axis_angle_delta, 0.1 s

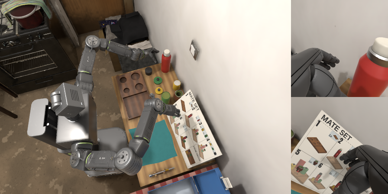R 568 -13 275, 0 0 -100, 100 0 0, 81, tips 13 -10 103, 18 89 104, 3 90 105, -11 90 102, -24 88 86. L 583 504 154, 69 -26 -67, -36 -93 0, 81, tips 13 10 103, 18 -89 104, 3 -90 105, -11 -90 102, -24 -88 86. Base. Camera 417 -397 1300, 3 44 -90, 99 -14 -4

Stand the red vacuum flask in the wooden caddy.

right position: 0.0 0.0 0.0; rotation: 0.76 -0.64 0.02 0.1
left position: 2.2 -0.8 -0.5; rotation: -0.99 0.15 -0.02 0.6
